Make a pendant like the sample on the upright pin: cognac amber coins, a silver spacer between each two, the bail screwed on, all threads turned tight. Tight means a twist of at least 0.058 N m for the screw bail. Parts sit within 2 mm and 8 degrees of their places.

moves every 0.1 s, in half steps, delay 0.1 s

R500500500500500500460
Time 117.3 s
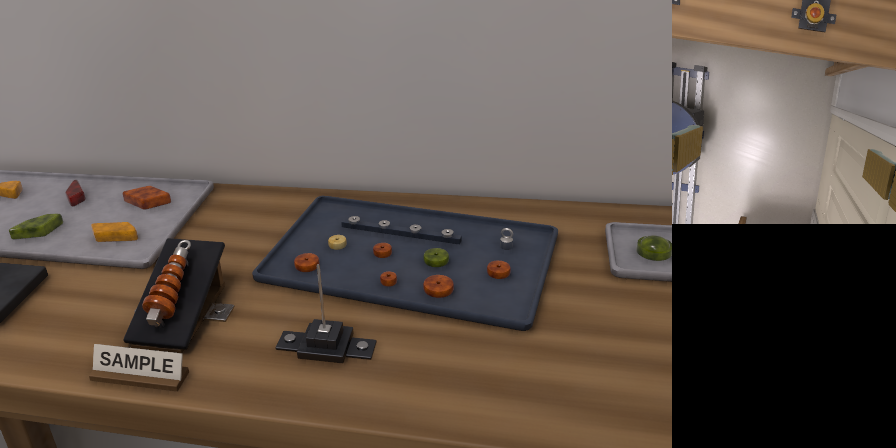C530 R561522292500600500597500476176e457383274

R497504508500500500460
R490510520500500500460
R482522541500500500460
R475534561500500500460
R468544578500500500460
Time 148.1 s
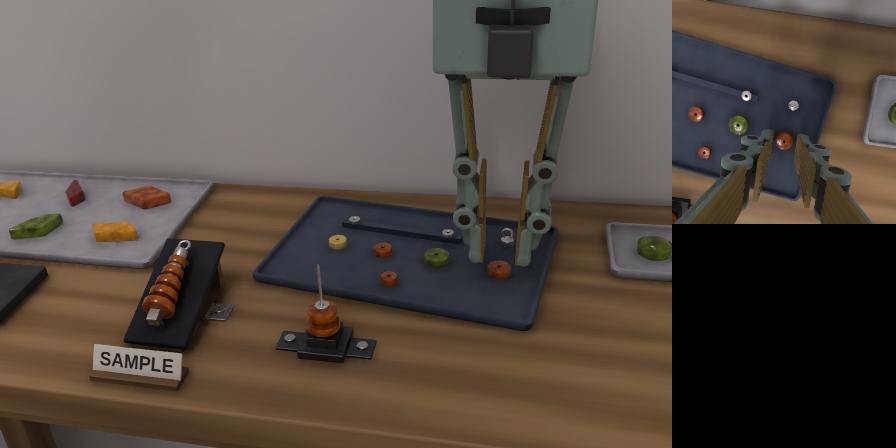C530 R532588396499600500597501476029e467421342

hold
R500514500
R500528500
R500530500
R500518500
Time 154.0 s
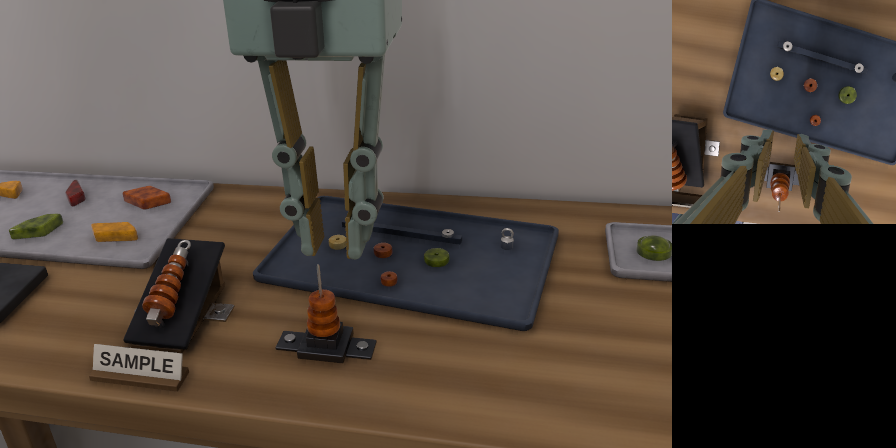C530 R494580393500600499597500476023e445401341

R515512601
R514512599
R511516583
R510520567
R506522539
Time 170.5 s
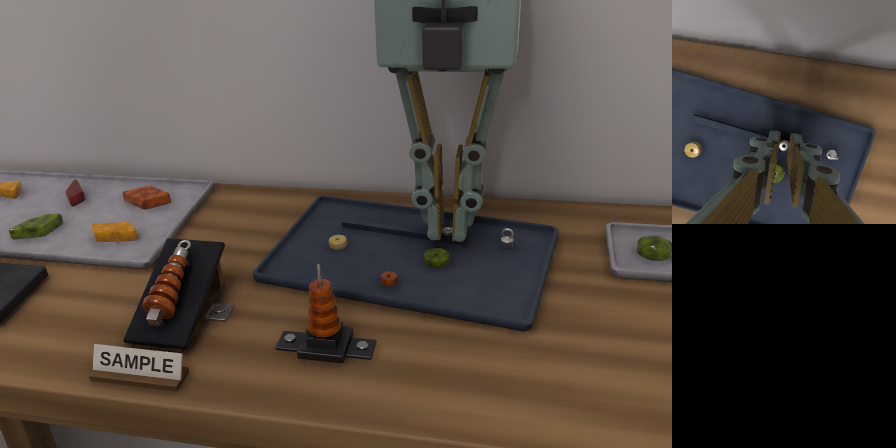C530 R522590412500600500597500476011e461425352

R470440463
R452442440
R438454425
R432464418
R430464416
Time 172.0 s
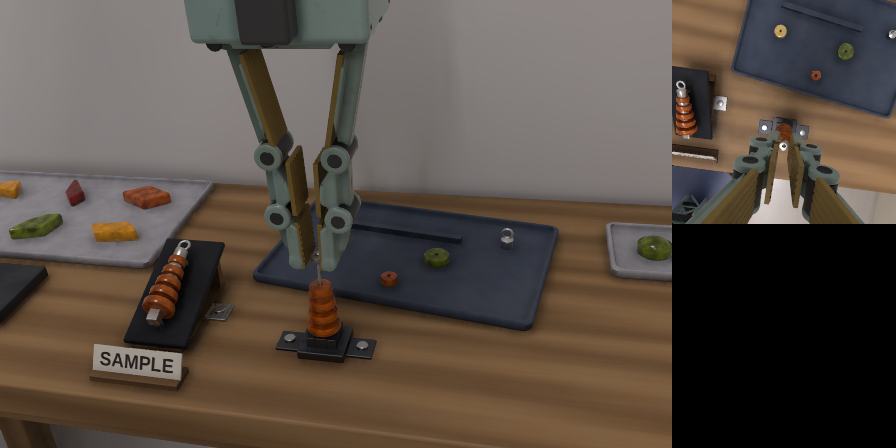C530 R491572374500600500597500476011e441391328

R500504500
R500506500
R502510501
R500512500
R500518500
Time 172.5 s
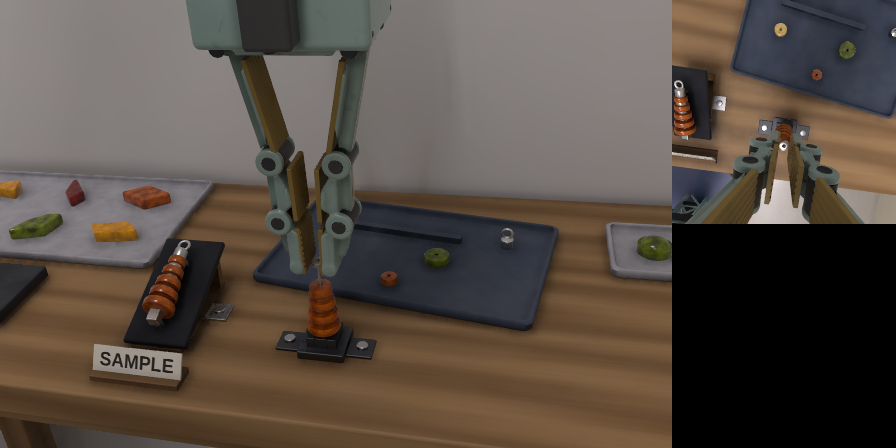C530 R491574374500600500597500476011e442392329

R500522500
R500522500
R500518500
hold
hold
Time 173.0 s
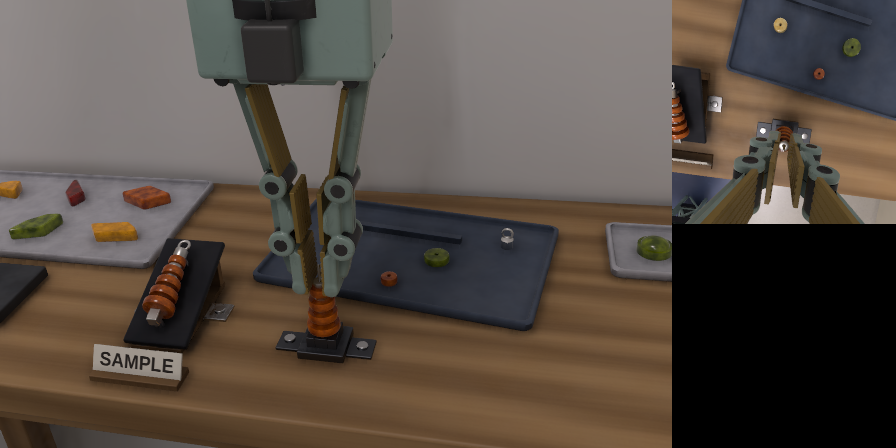C530 R491579374500600500597500476012e445394331

hold
R500502500500500500508
hold
hold
hold
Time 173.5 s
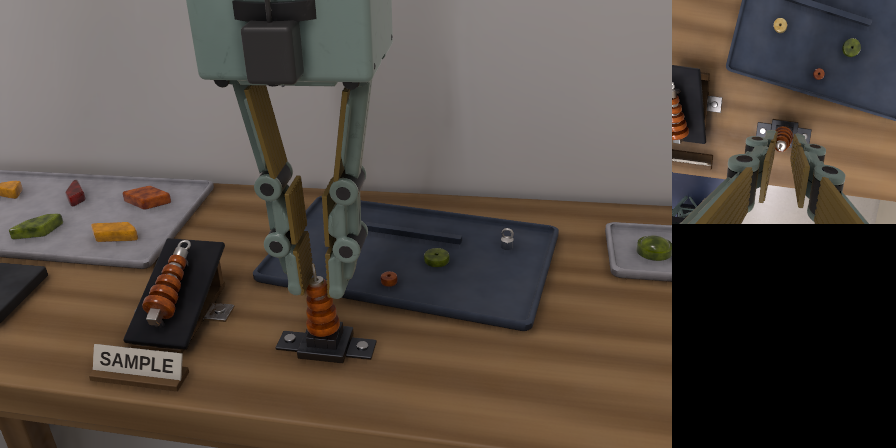C530 R491579374500600500597500476020e445395331

hold
R500494503
R501486508500500500507
R511486528
R524496555
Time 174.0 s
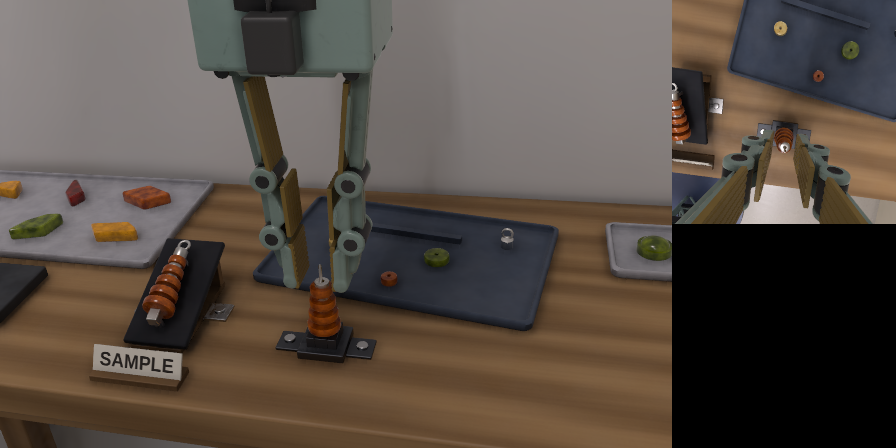C530 R491577375500600500597500476027e444394331

R541516570
R554532572
R555542560
R547546552
R531538532
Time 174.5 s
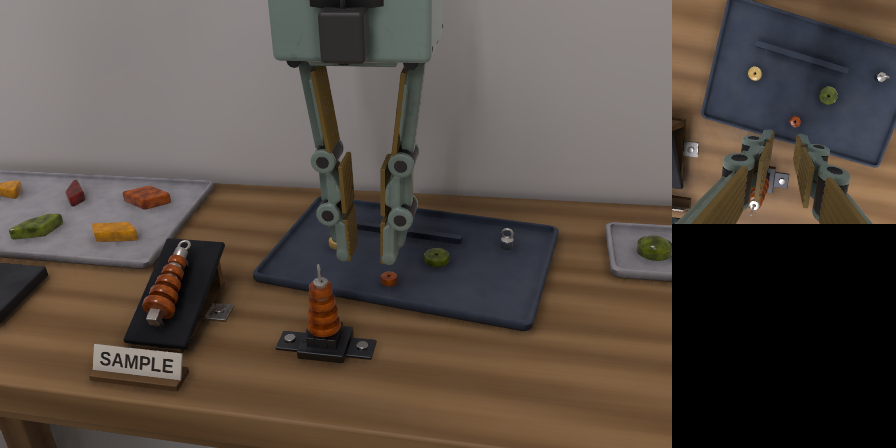C530 R503583391499600499597501476027e450404341

R517530517
R507516508
R502506501
hold
hold
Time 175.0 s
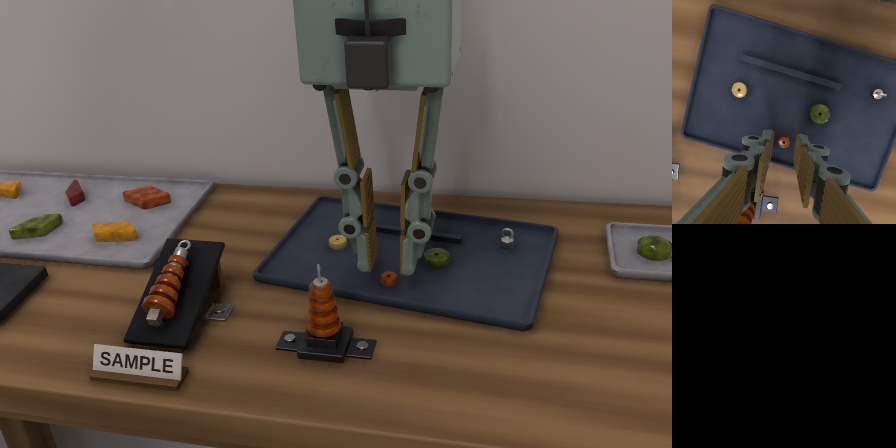C530 R506588395499600499597501476027e454411345

R500502500
R499516502
R499528502
R500528500
R501516498
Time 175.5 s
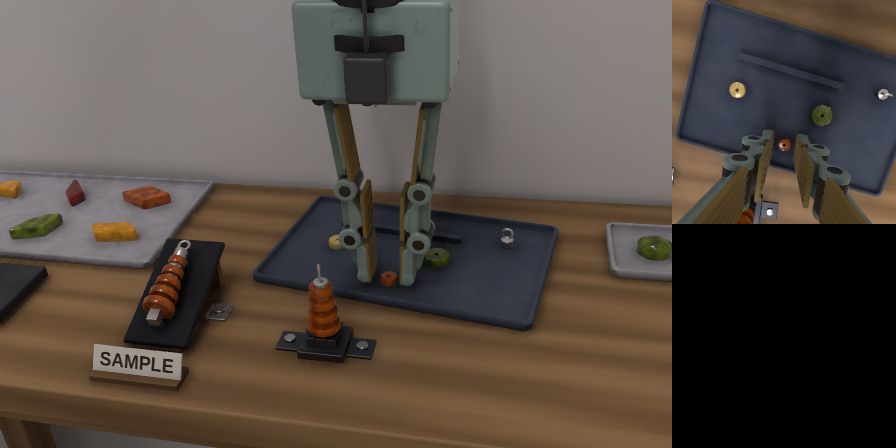C530 R506592395500600500597500476027e455412346

hold
R502502501
hold
R499500502500500500485
hold
hold
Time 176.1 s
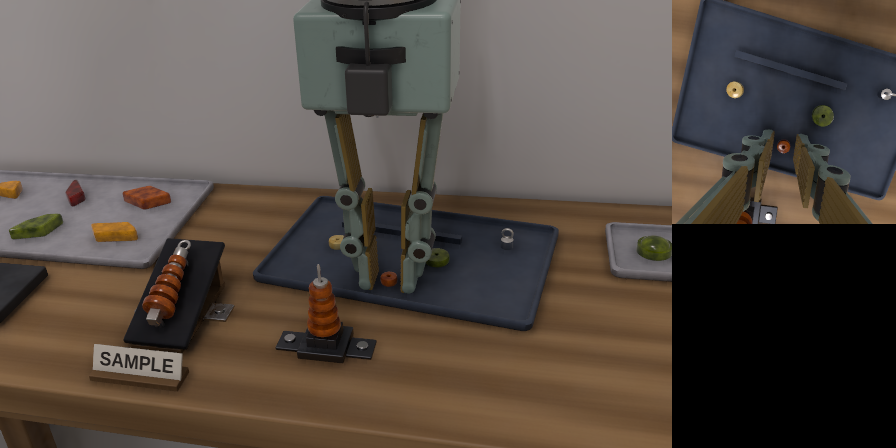C530 R506593395500600500597500476023e456414346

hold
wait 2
R501490498
R500474497
R496452492
R487436483
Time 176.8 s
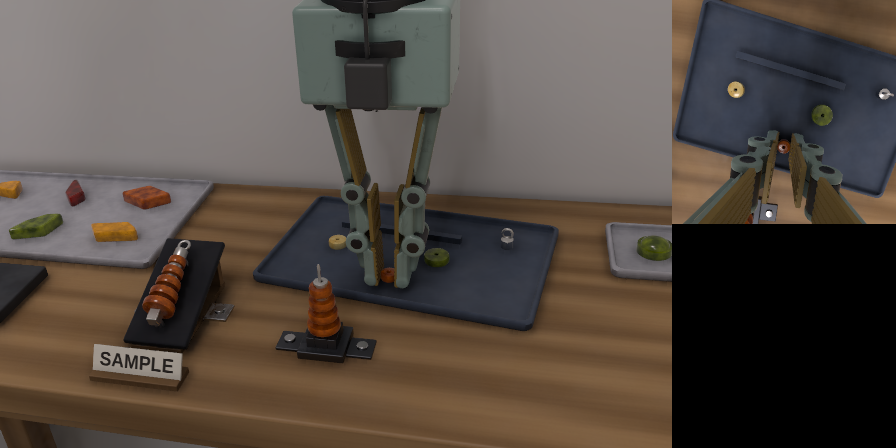C530 R506591395500600500597500476015e455412345

R473428465
R462428450
R458436439
R456448435
R457470441
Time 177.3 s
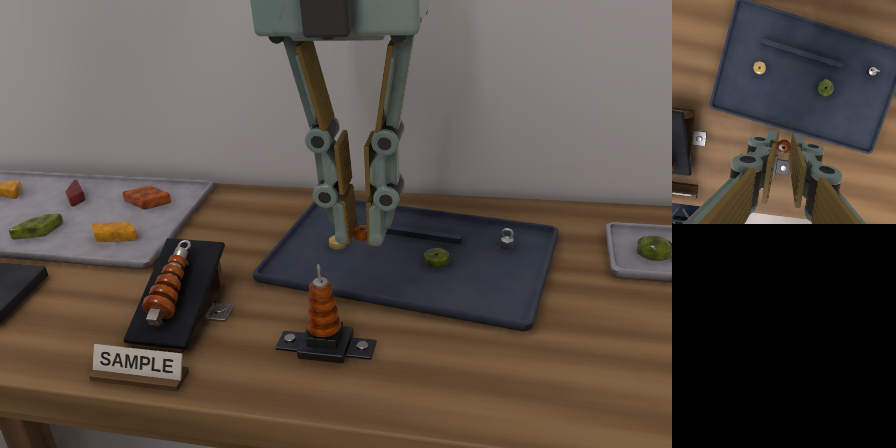C530 R499574385501600501597499476015e445397334

R463494448
R478512466
R489518482
R496512495
hold
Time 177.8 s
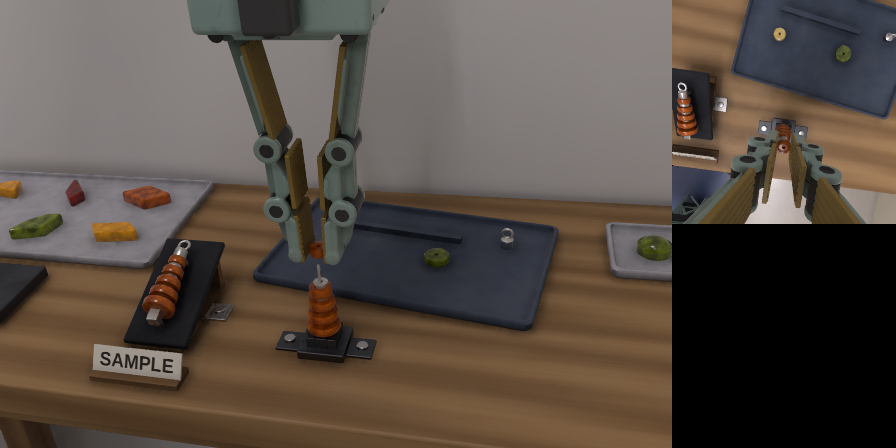C530 R491572374500600501597500476015e441391328

hold
R500502500
R500506500
R500510500
R500512500
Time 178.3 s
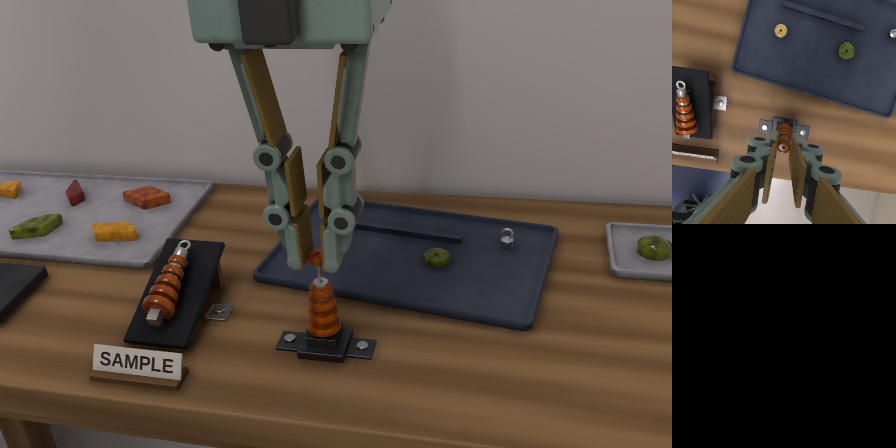C530 R491573374500600500597500476015e442391329

R500514500
R500516500
R500516500
R500514500
hold
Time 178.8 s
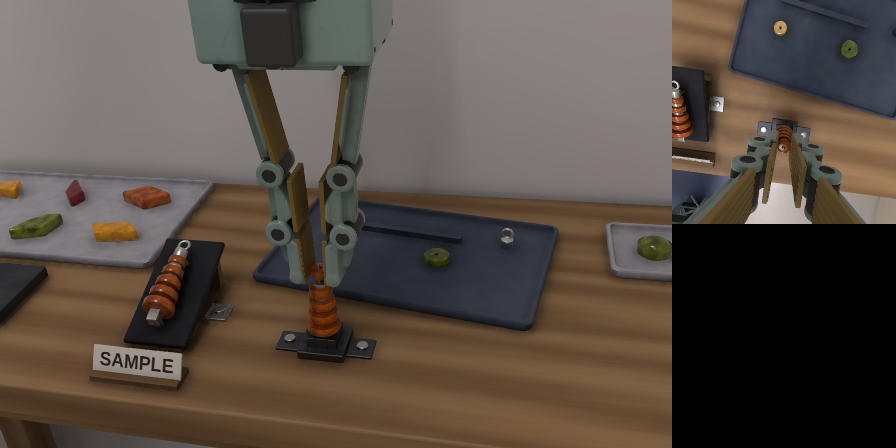C530 R491577374500600500597500476015e444393331

hold
hold
R500502500
hold
hold
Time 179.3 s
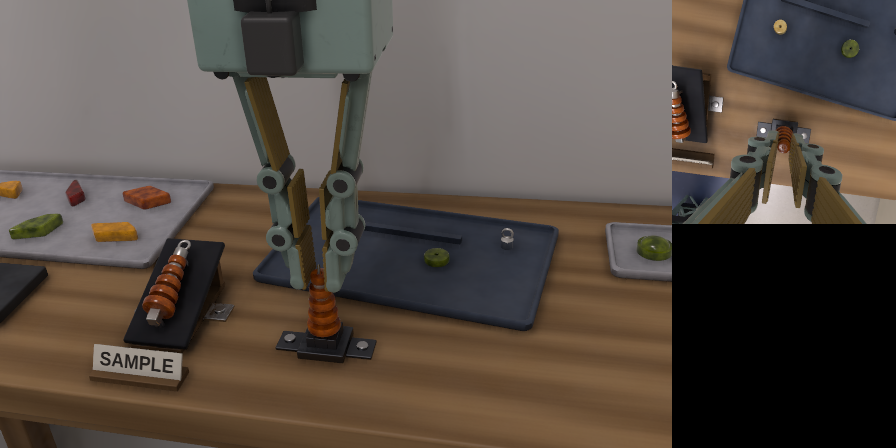C530 R491577374500600500597500476015e444394331

R500500500500500500510
R500500500500500500509
hold
hold
R499494502
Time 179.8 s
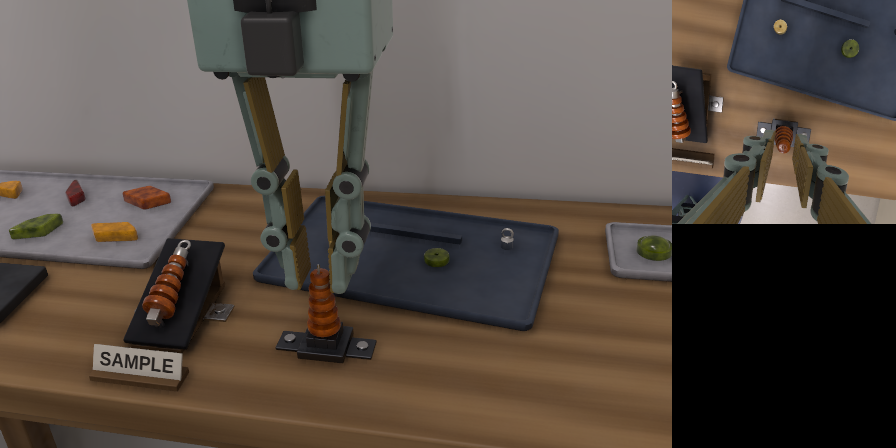C530 R491577374500600500597500476024e444394331

R500484503
R507478520
R516482549
R535496568
R560508567
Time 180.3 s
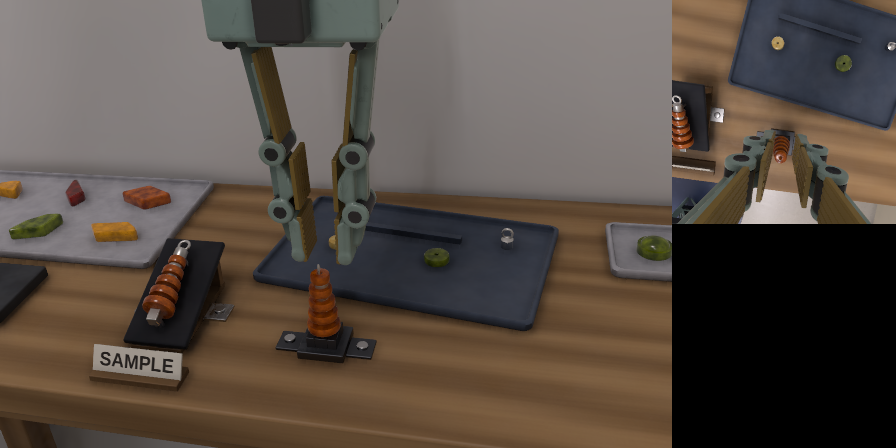C530 R493574381500600500597500476024e443393332

R581516559501500498496
R588520552
R589522551
R592522550
R591522549
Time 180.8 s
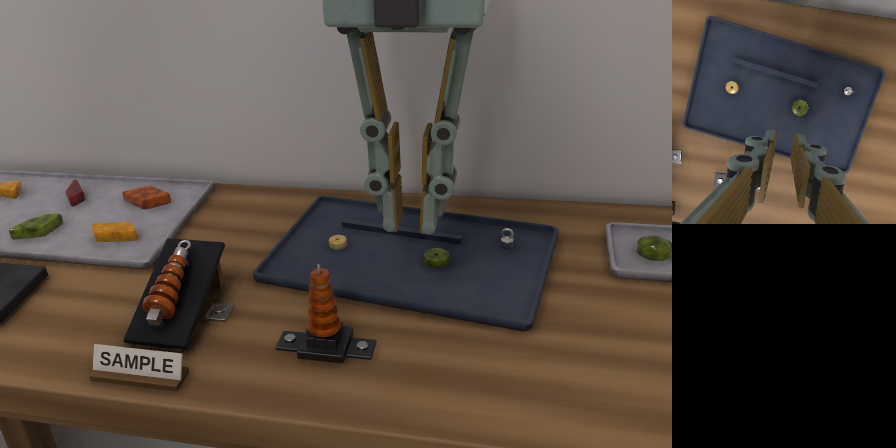C530 R514578395499600499597501476020e453407340

R589520548
R581522542
R568526535
R548526525
R527524515
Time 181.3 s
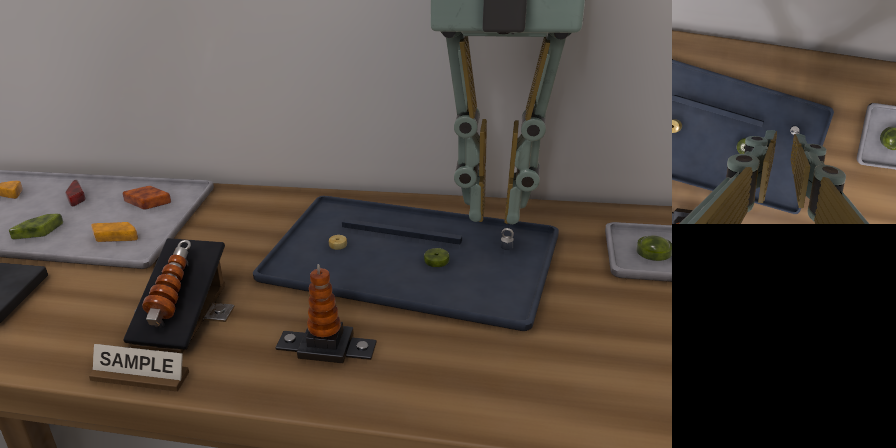C530 R534583406498600499597501476020e465423346

R511516505
R504508501502500497500
hold
hold
hold
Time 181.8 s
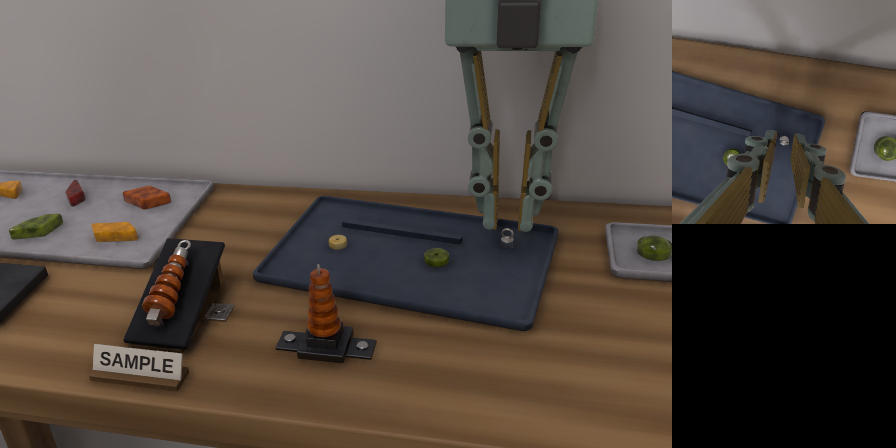C530 R536586407500600500597500476020e468427348

R500508500
R501518498
R501528498
R500530500
R500524500
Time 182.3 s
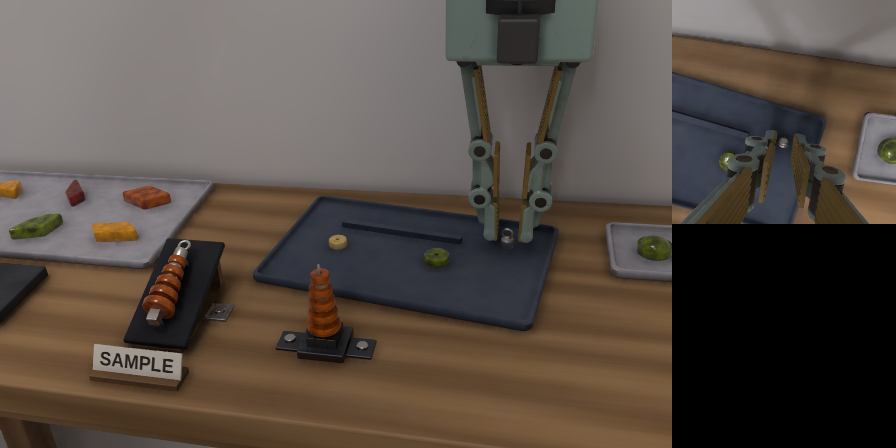C530 R536590407500600500597500476020e468428348

R500514500
R500504500
R500502500
hold
R500500500500500500487
hold
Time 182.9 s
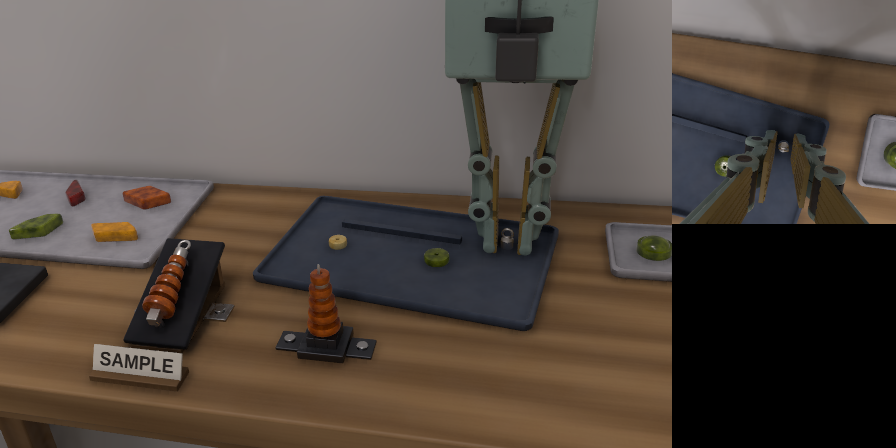C530 R536593407500600500597500476020e469430349

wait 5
R500500500500500500504
hold
hold
hold
hold
R500486500
R497472498
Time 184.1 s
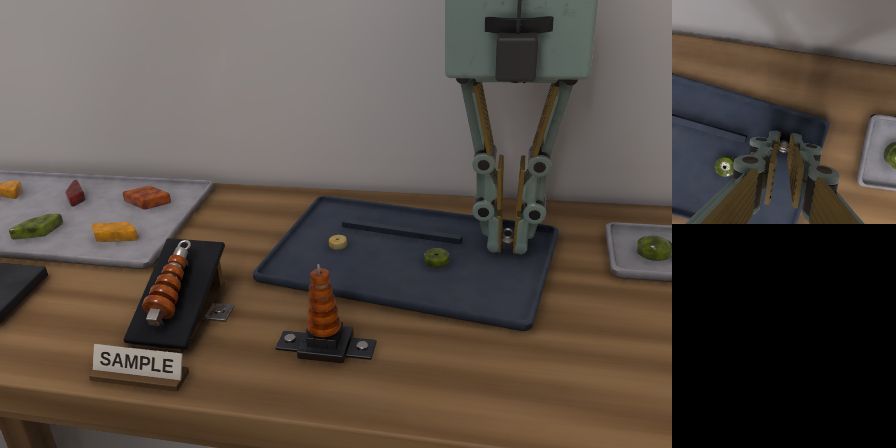C530 R536593407500600500597500476011e469430349

R484450488
R468442476500494500500
R444446459499470502500
R426456446499444502500
R418466440498432503500
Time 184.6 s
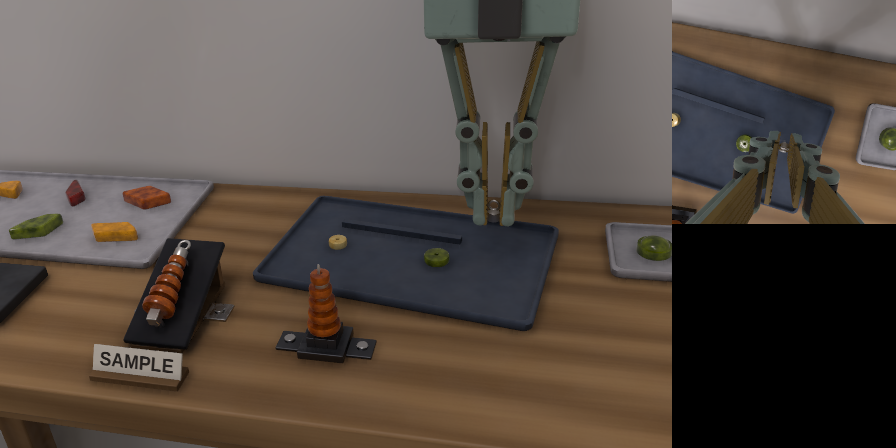C530 R530582403501600501599499485011e463418344

R416464438496428502500
R418466440495428504500
R416468438495428504500
R416470438496426505500
R418474442496426505500
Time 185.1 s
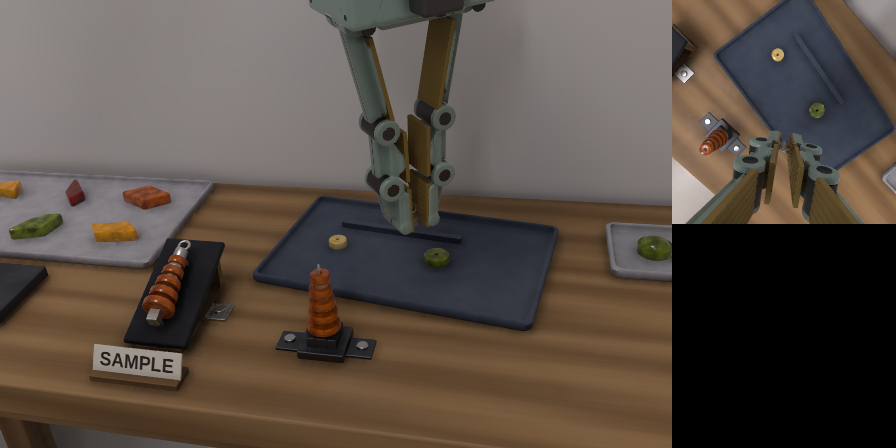C530 R509573387502600501589498546011e449399334

R428486450496426505500
R442502457495428504500
R461514472496428502500
R479518485498432503500
R494512495498456503500
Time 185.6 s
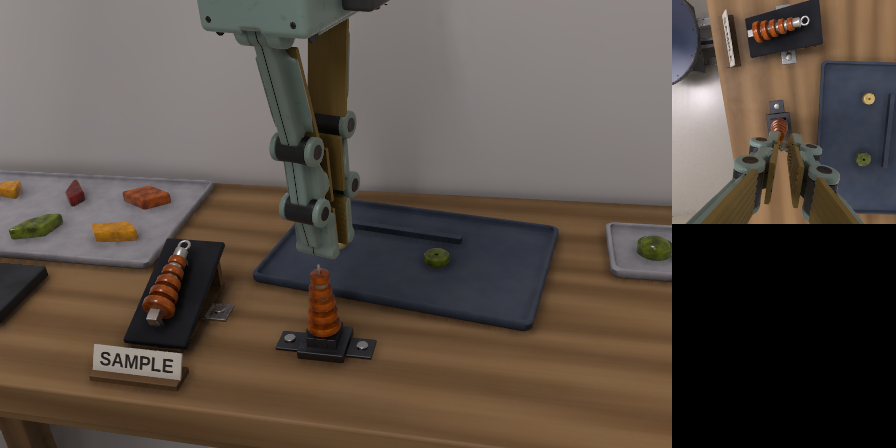C530 R492570375501600501542499591011e441390328

R498506499
R500500500500498500500
hold
hold
hold
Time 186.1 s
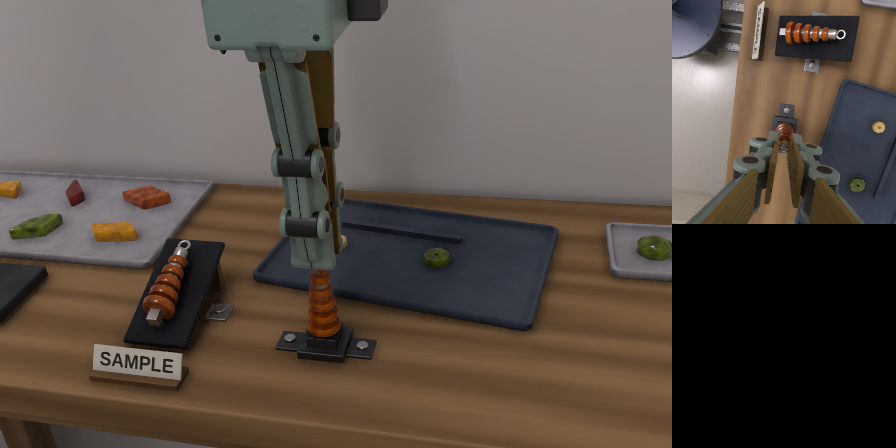C530 R491572374500600500524500597011e441391328

R499502502
R499506502
R499510502
R500510500
R500510500
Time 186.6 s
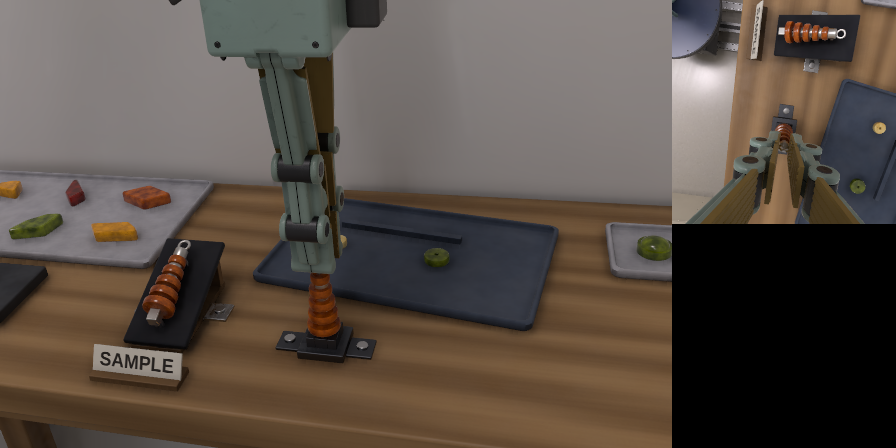C530 R491574374500600500524500597011e442391329

R500510500
hold
R500500500
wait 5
R500500500500502500500
R500500500500516500500
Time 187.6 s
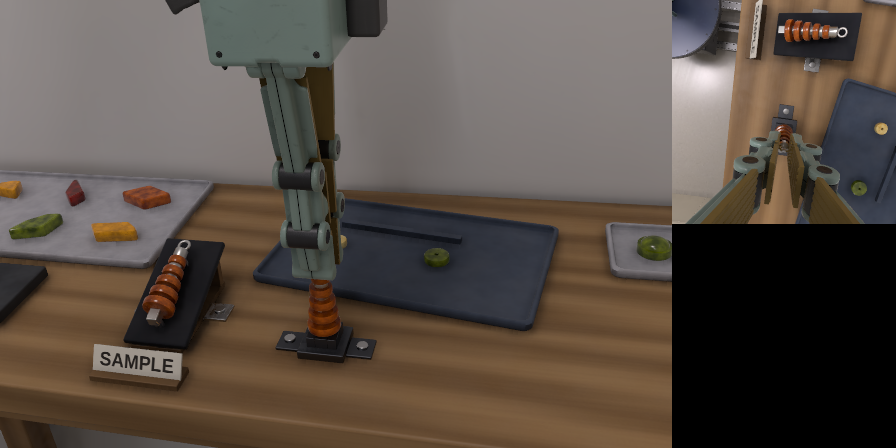C530 R491575374500600500524500597011e442392330

R500500500500532500500
R500500500500556500500
R500500500500574500500
R500500500500584500500
R500500500500584500500
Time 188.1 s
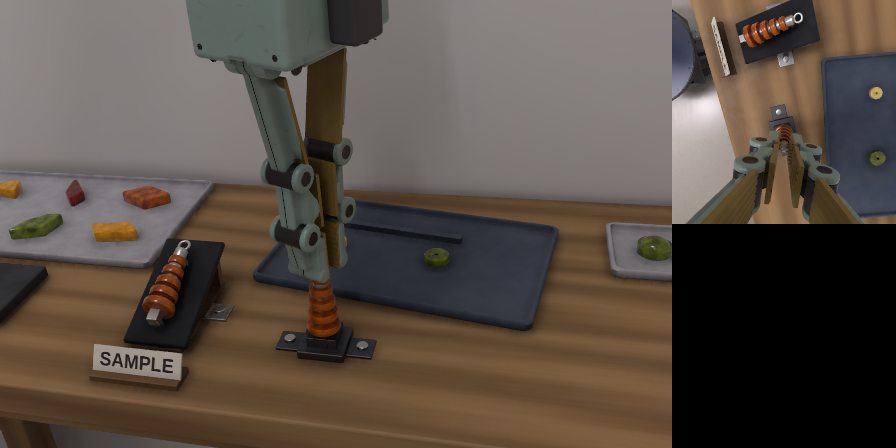C530 R491575374500600500564500577011e442392330

R500500500500584500500
R500500500500584500500
R500500500500584500500
R500500500500586500500
R500500500502586501500
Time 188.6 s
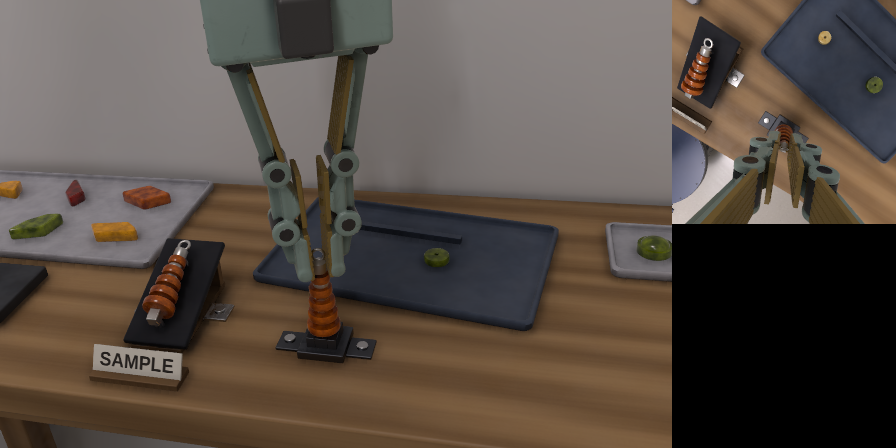C530 R491575374500600500599500512011e442392330

R500500500502584501500
R500500500500584500500
R500500500500586500500
R500500500500584500500
R500500500502584501500
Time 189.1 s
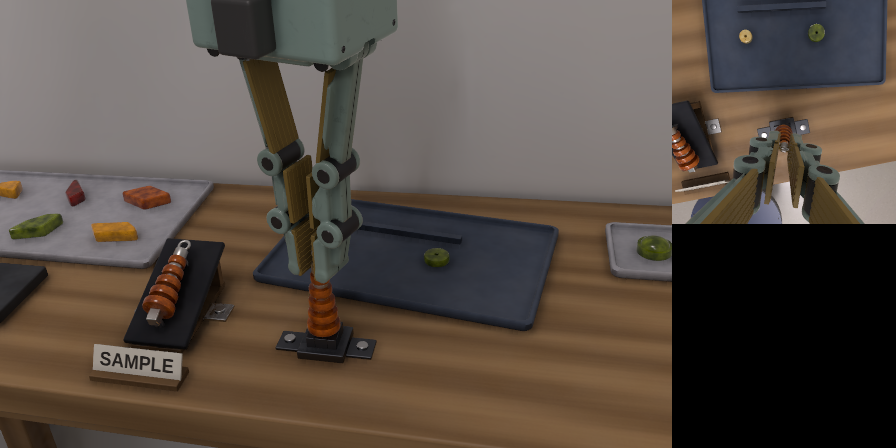C530 R491575374500600500579500439011e442392330

R499500502500584500500
R499500502500586500500
R499500502500586500500
R500500500502584501500
R500500500502584501500
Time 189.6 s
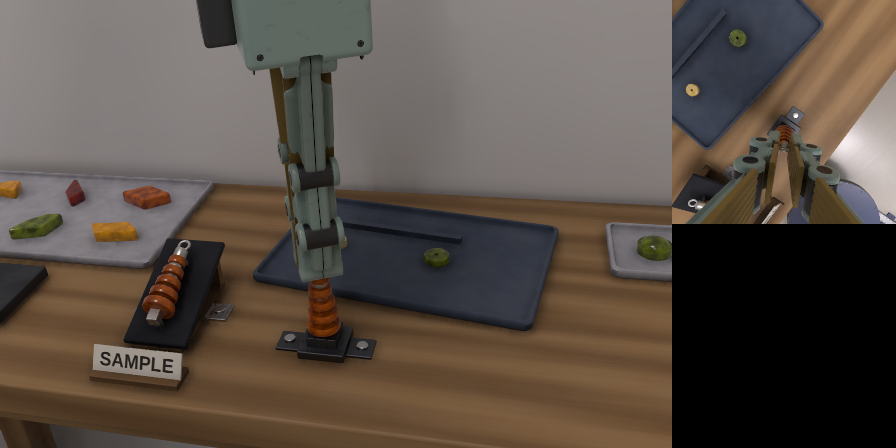C530 R491575374500600499515499401011e442392330

R500500500502584501500
R500500500500586500500
R500500500500586500500
R500500500500586500500
R500500500500584500500
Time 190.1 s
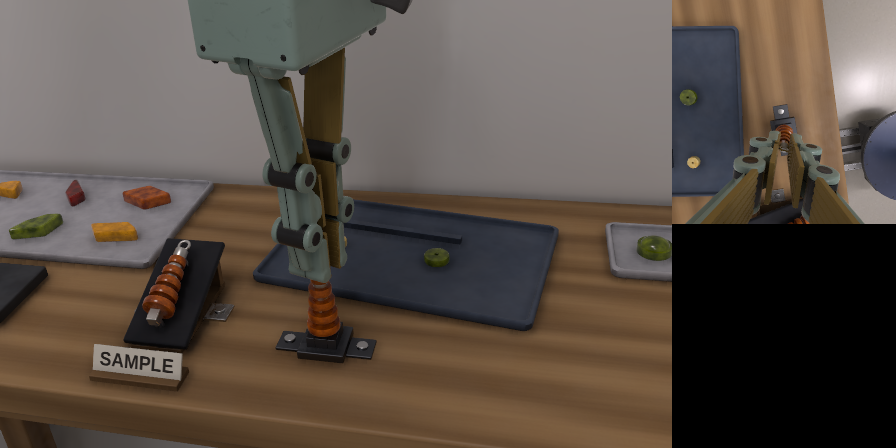C530 R491575374500600500442500419011e443392330

R500500500500584500500
R500500500500584500500
R500500500500584500500
R500500500500586500500
R500500500500586500500
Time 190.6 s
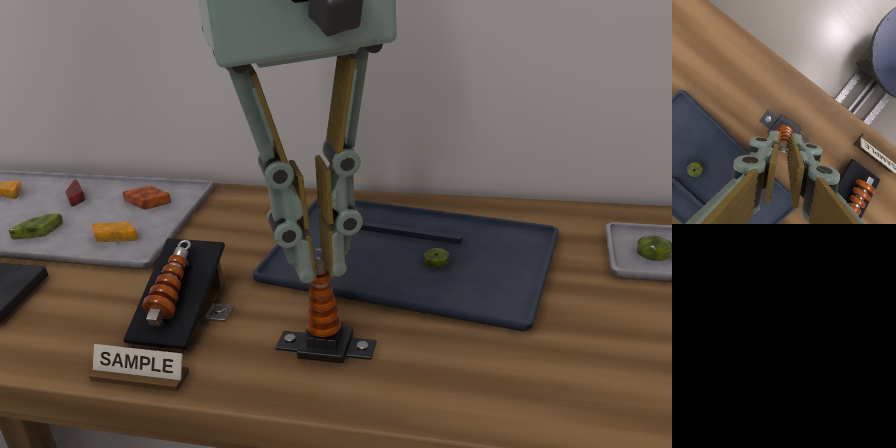C530 R491575374500600500402500481011e443392330

R500500500500584500500
R500500500500578500500
R499500502500570500500
R499500502500552500500
R500500500500536500510
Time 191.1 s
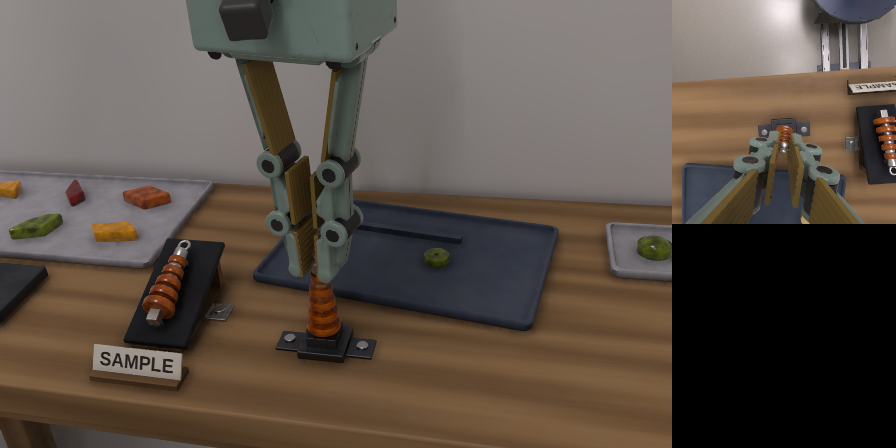C530 R491575374500600499412500548011e443392330

R500500500500518500509
hold
hold
hold
hold
R500500500502484501500
